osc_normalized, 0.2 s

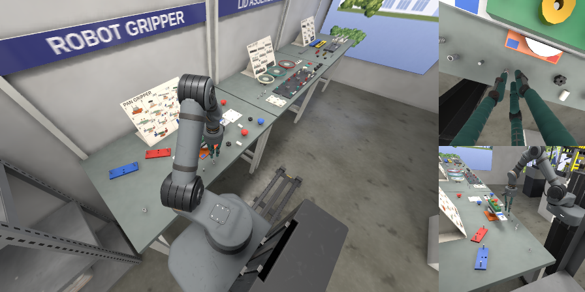R 389 -259 71, 0 0 -100, 89 -46 0, 22. Base. Camera -7 115 793, 44 -47 -77, -73 -69 0

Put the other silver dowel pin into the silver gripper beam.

[0.000, 0.000, 0.000, 0.000, 0.000, 0.000, 0.65, -0.012, 0.314, 0.001]
